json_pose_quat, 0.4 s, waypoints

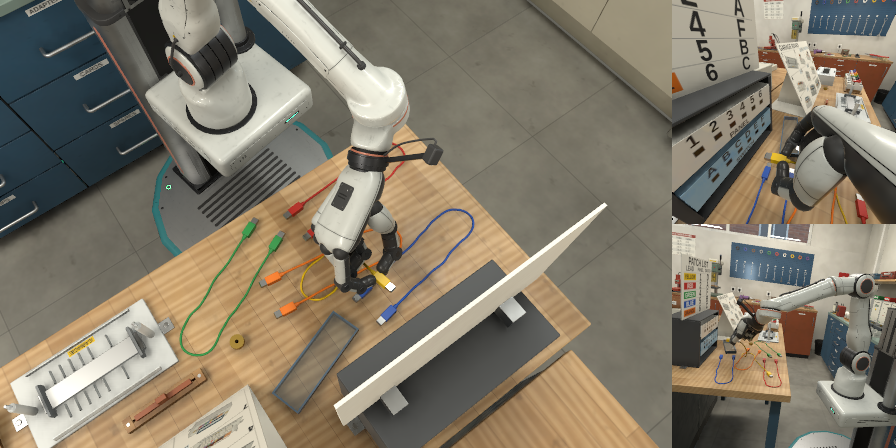R 664 -112 88, 53 -8 -84, -6 -100 6, 1, tips 25 50 154, 26 80 156, 9 64 89, -15 62 79, -31 60 72. Base. Camera 838 -335 955, -31 26 -91, 71 70 -4
{"arm": {"position": [0.664, -0.112, 0.088], "rotation": [0.035, 0.959, -0.022, 0.280], "gripper": 0.001, "thumb": [0.025, 0.050, 0.154], "index": [0.026, 0.080, 0.156], "middle": [0.009, 0.064, 0.089], "ring": [-0.015, 0.062, 0.079], "little": [-0.031, 0.060, 0.072]}, "base": [0.000, 0.000, 0.000]}

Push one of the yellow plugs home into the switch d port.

{"arm": {"position": [0.679, -0.128, 0.079], "rotation": [0.036, 0.955, -0.132, 0.263], "gripper": 0.000, "thumb": [0.028, 0.069, 0.145], "index": [0.030, 0.062, 0.146]}}
